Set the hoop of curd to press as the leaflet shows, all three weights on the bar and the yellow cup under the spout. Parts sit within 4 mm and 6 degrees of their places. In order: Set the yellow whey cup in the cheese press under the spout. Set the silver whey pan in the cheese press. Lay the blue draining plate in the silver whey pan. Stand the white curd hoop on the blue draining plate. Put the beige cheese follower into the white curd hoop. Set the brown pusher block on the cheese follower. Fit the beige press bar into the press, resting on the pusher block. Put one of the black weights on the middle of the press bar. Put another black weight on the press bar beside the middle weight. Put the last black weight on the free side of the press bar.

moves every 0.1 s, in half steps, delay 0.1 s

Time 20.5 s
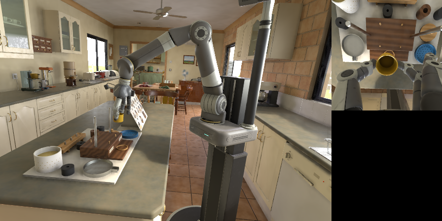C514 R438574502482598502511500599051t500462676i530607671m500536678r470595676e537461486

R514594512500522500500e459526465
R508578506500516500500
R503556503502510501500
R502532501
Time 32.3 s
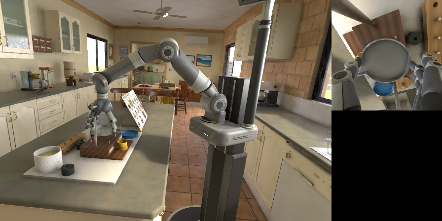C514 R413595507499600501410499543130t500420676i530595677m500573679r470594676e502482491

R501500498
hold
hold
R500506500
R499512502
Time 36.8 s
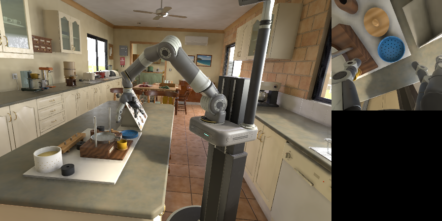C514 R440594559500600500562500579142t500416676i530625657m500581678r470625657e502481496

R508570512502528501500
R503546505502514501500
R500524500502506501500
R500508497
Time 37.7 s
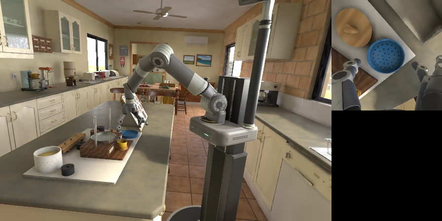C514 R442611563500600500579500561142t500416676i530625657m500581678r470625657e494490497

R500512500
R500524500
R500534500
R500532500
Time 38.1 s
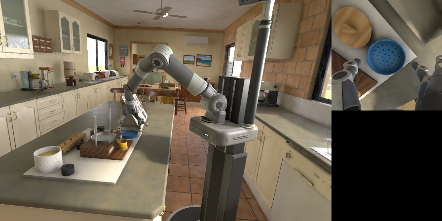C514 R442614563500600500579500561142t500416676i530625657m500581678r470625657e493492497

R500524500
R500516500
R500508500
hold
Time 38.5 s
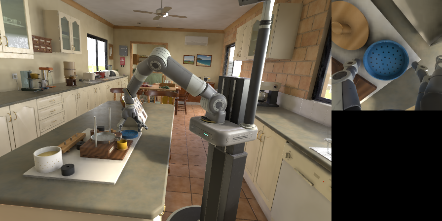C514 R442620563500600500579500561142t500416676i530625657m500581678r470625657e490495498

hold
Rt500509500m500492500
Rt500512500m500488500
Rt500511500m500489500
Rt500505500m500496500
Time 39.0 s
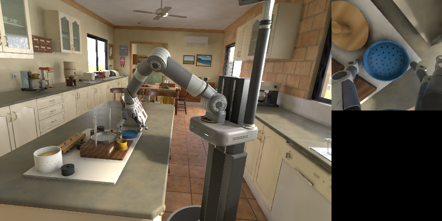C514 R441620563500600500579500561128t500423676i530625657m500575678r470625657e490495498

Rt500497501i500499501m500496501r500499501
Rt500503502i500494505m500487502r500495505
Rt500509502i500493506m500479502r500493506
Rt500511502i500492506m500482502r500492507
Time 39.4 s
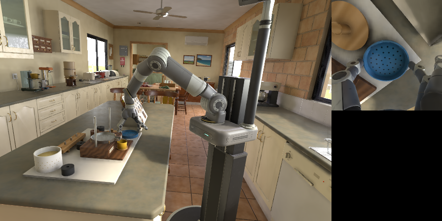C514 R442620563500600500579500561123t500424677i530622659m500570679r470623659e490495498

Rt500515501i500492506m500480500r500491507
Rt500515501i500492506r500493505
Ri500492505r500494504
Ri500492505m500479501r500495503
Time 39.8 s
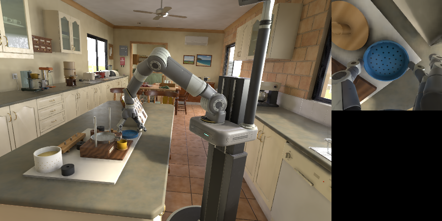C514 R441620563500600500579500561121t500425676i530612666m500569678r470611668e490495498

Ri500492505r500495503
R500490500i500492505r500494503
R501474498i500492505r500494503
R504450493500498500500i500492504r500494503
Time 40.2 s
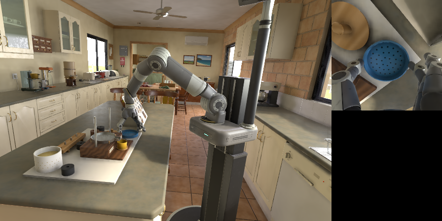C514 R441618563500600500579500561121t500425676i530603672m500569678r470604672e491494497

R506426481498496499500r500494503
R511416462498492499500
R519424437500490500500i500497501r500495502
R524444416500490500500
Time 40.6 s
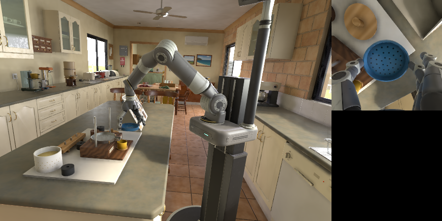C514 R443603557499600500576500564121t500425676i530596676m500569678r470598675e498485494

R527466400498490499500
R521480395500490497500
R508486394500492497500
R486488396500490497500
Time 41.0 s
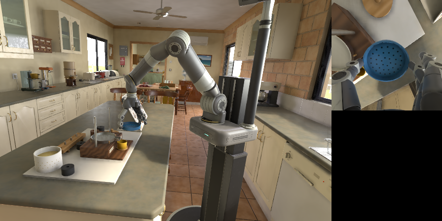C514 R449596536499600500572500570121t500425676i530594676m500569678r470595676e512475483

R457490406498490499500
R428490424498490499500
R409492444498490499500
R400494457500490500500
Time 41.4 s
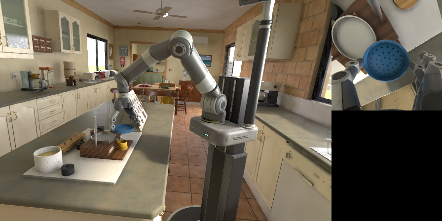C514 R438593516500600500566500575121t500425676i530594676m500569678r470595676e515477474

R399494464499490502500
R412498470499492502500
R432506479499496502500
R458510488499498502500
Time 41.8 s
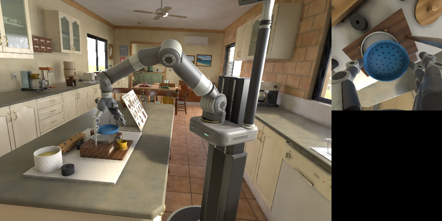C514 R418593509501600501561499579121t500425676i530594676m500569678r470595676e504487473

R483508496
R497504500
hold
hold
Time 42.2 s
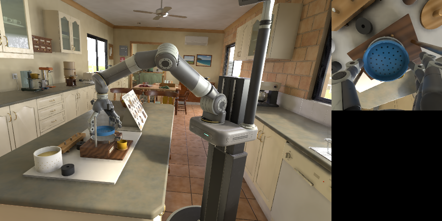C514 R414594507501600500561499579121t500425676i530594676m500569678r470595676e500492474

hold
R500504500
R500510500502500501500
R500518500
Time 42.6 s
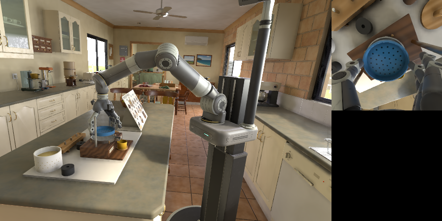C514 R414595507500600500561500579121t500425676i530594676m500569678r470595676e500491474

R500520500502500501500
R500522500
R501522498
R500520500
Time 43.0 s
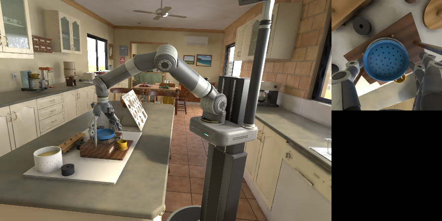C514 R414600507500600501561499579121t500425676i530594676m500569678r470595676e499493473

R500514500
hold
hold
hold
R500500500
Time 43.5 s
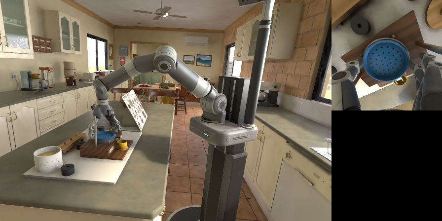C514 R414602507500600501561499579121t500425676i530594676m500569678r470595676e498494472

Rt500510502m500484501r500499500
Rt500503501m500495501r500499500
Rt500499500m500501500r500501500
Rt500498500m500502500r500501500
Rt500497500m500503500
Rt500497500m500503500
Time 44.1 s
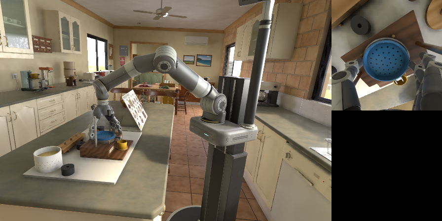C514 R414602507500600501561499579125t500423676i530594676m500572678r470596676e498495472

Rt500499500m500503500
Rt500499500i500514493m500506500r500514492
R500498500i500530481m500500499r500529481
R500482500t500501500m500498500
R500462500t500501500
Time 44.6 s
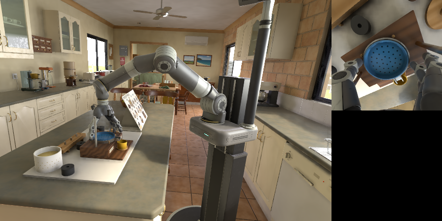C514 R414602507500600501561499579133t500420676i530607670m500576678r470608669e498494472

R500436500i500506495m500499500
R500414500
R495400496501498498500t500503500
R491394489503496500500t500502501m500496501
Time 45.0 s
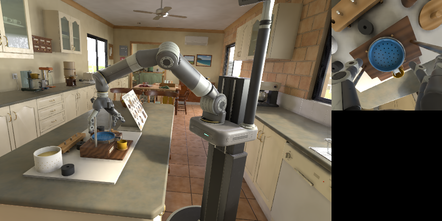C514 R414589507499600501561500579129t500421676i530624657m500573678r470624657e502489473

R481396479503494503500t500505501i500495504m500490501r500495504
R472404468502492504500t500502500i500500499m500501500r500501500
R456426450503486505500t500501499i500501499
R442456435506482508500
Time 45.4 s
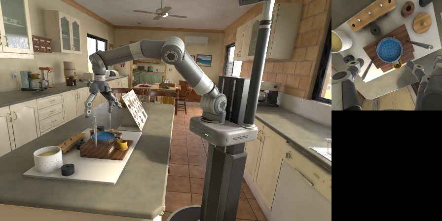C514 R410566503497600503557500582119t500425677i530622659m500568679r470622659e506484475

R433494425507480511500
R431524421505478512500
R433546425505478512500
R434558429504480514500
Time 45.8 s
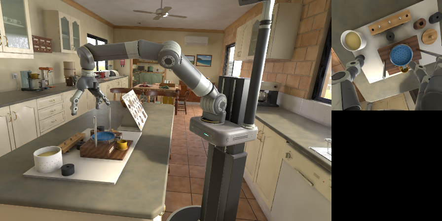C514 R396562487489599507545499589125t500425676i530625657m500573678r470624657e502490472

R439564430504480514500
R440564431504480514500
R439566433501480514500
R439566433501482514500
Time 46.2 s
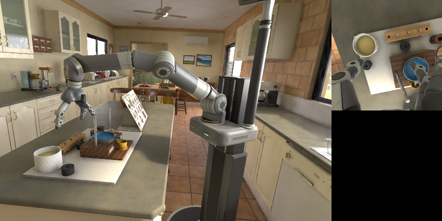C514 R383575472480598508531499595126t500425676i530625657m500573678r470624657e496502467

R441566437501482514500
R445566438501482514500
R455558451500486513500
R469546466498490509500
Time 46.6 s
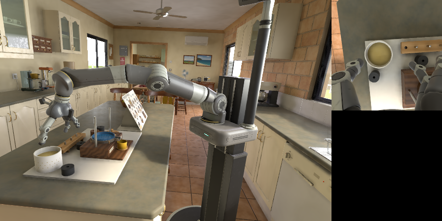C514 R370589457470595506517499598126t500425676i530625657m500573678r470624657e489517466

R483528483
R493514496
R497504500
hold
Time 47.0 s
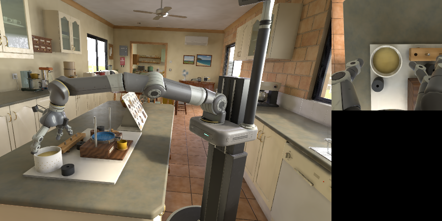C514 R366596453467594504513500599126t500425676i530625657m500573678r470624657e486524467

hold
R500514500
R500530500
R500546500
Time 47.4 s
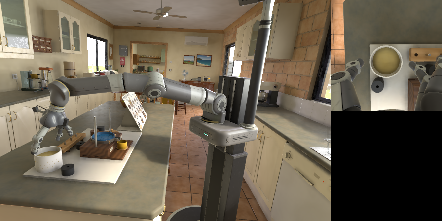C514 R366597453466594504513500599126t500425676i530625657m500573678r470624657e486524466

R501556498
R500550500502500501500
R500534500
R500516500
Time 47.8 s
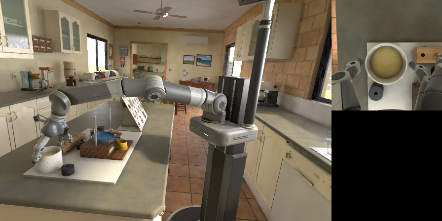C514 R366608453466594504513500599126t500425676i530625657m500573678r470624657e486528465

R500504500
hold
Rt500505500m500496500
Rt500513500m500489500
Rm500489500
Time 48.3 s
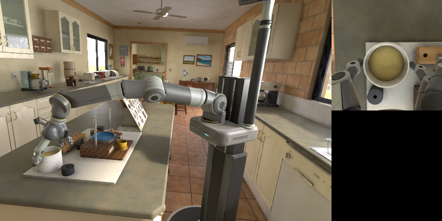C514 R366610453466594505513500599124t500425676i530625657m500573678r470624657e486529465

Rm500489500
Rt500496500m500498500
Rt500505502i500495504m500483501r500496504
Rt500517502i500493506m500469499r500493506
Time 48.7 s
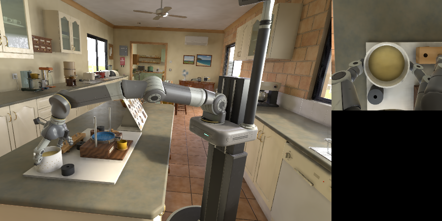C514 R366610452466594505513500599109t500432676i530625657m500564678r470624657e486529465

Rt500525501i500493506m500462497
Ri500492506r500492506
Rt500528498i500492506m500459494r500492506
Ri500492506r500492506
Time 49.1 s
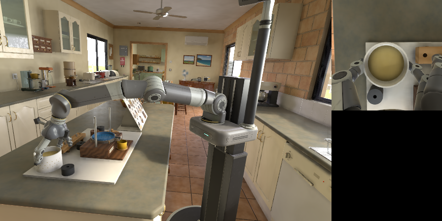C514 R366610453466594505513500599105t500433677i530617663m500561679r470617663e486529465

Ri500492505r500492505
Ri500492505r500492505
R500498500t500526499i500492505r500492505
R502484501i500492505r500492505
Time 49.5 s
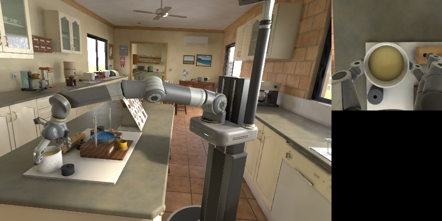C514 R366610453466594505513500599104t500434676i530607670m500562678r470607670e486529465

R502466504i500492504
R507440519499502502500e511462493
R516422540500508500500
R523418556500512500500i500497501
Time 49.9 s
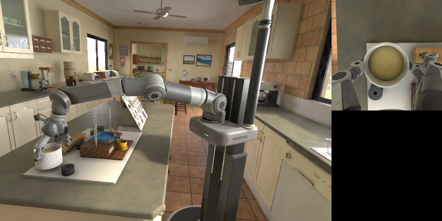C514 R366604454466594505514500599104t500434676i530598675m500562679r470600675e487525464

R527426570500514500500
R532434580500516500500
R535440582501518498500
R541442579501518498500
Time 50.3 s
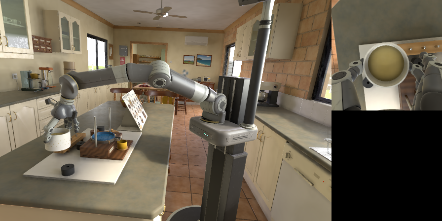C514 R372588469466594508524501597104t500434676i530595676m500561679r470599675e493509464

R546442576501518498500
R553440571501518498500
R561440564501518498500
R569440558501518498500
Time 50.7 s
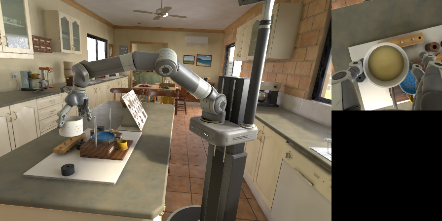C514 R381576486468594512537501593104t500434676i530595676m500561679r470599675e500496466

R574442552501518498500
R579446546501518498500
R583456541501520498500
R584488537501520498500
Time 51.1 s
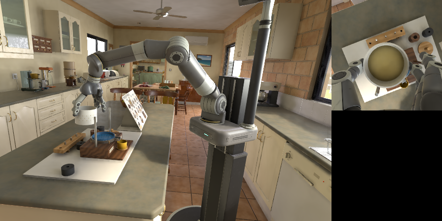C514 R397565498470594516549501587104t500434676i530595676m500561679r470599675e513483466

R577524533501516498500
R553560524501512498500
R530580515
R515576504501504498500
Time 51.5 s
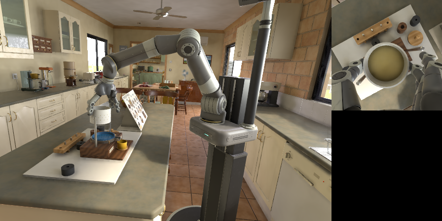C514 R412569506472594519559501581104t500434676i530595676m500561679r470599675e523477464

R507556501501502498500
R504528501
R503510500
hold
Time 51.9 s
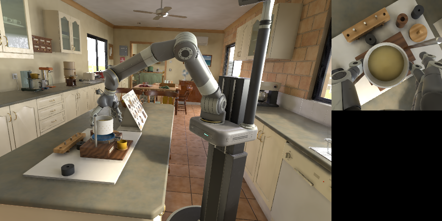C514 R414583507473594521560500580104t500434676i530595676m500561679r470599675e519480462

hold
hold
hold
hold
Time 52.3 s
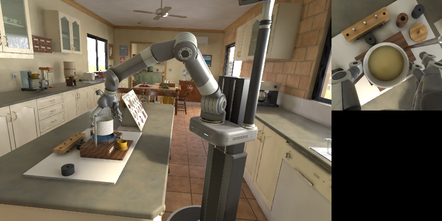C514 R414583507473594521560500580104t500434676i530595676m500561679r470599675e519481462

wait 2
R502502501
R502508501501500498500
R500516500
R500522500501500498500
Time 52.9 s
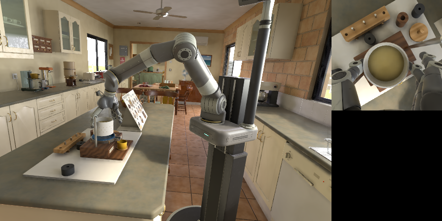C514 R414585507474594521560499580104t500434676i530595676m500561679r470599675e519481462

R502524501
R503522500
R501516498
R501510498
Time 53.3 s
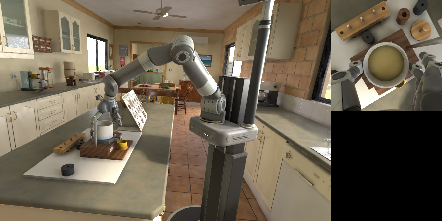C514 R414591507474594521560498580104t500434676i530595676m500561679r470599675e516484461

R501504498
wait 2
R500500500t500520500m500469497
Rt500507500m500489500
Rt500499500m500501500
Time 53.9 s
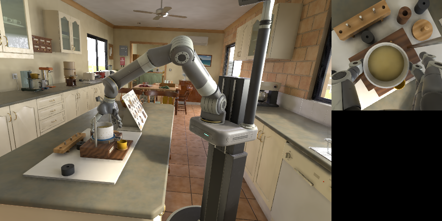C514 R414593507474594522560498580105t500433676i530595676m500562678r470599675e516484460

Rt500498500m500502500
Rt500497500m500503500
hold
R500496500
R500484500t500498500i500507497m500504500r500506497
